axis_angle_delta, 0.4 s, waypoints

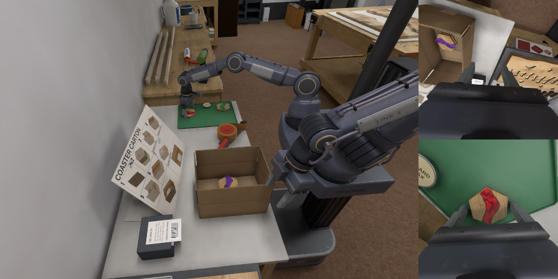R 621 -470 840, 0 0 -100, 40 92 0, 100. L 356 304 1074, 26 4 -97, -16 99 0, 60. Base. Camera 557 619 1591, -4 -74 -68, -100 8 -3

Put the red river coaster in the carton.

right position: 0.0 0.0 0.1; rotation: 0.38 0.92 -0.02 0.1; gripper: 7.3
left position: 0.0 0.0 0.0; rotation: -0.70 -0.71 -0.01 0.1
base: 0.0 0.0 0.0
